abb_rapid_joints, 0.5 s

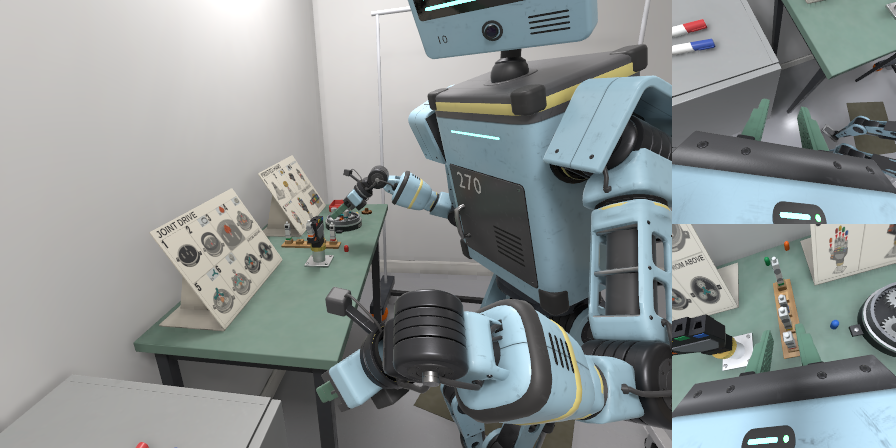R joints -13 17 49 129 -145 67 3, 297 -581 927, 69 -34 -64, -47 -88 -3, 32. L joints 39 32 1 97 71 -93 132, 517 300 973, 32 -63 -71, -89 -45 0, 41. Torso joints 487. Base. Camera 604 722 1354, -22 -92 -33, -97 25 -7
T_ROB_R: MoveAbsJ [-12.5,17.1,49.3,128.6,-145.4,66.7,3.0], vmax, fine, tool0;
T_ROB_R: g_MoveTo 32.1;
T_ROB_L: MoveAbsJ [39.3,32.3,0.7,96.7,71.5,-93.3,132.1], vmax, fine, tool0;
T_ROB_L: g_MoveTo 40.8;
Set_torso [487.5];
Set_base [0.0,0.0,0.0];

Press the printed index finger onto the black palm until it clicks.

T_ROB_R: MoveAbsJ [-11.4,16.8,47.4,125.0,-146.6,63.8,1.6], vmax, fine, tool0;
Set_base [0.0,-0.1,0.0];
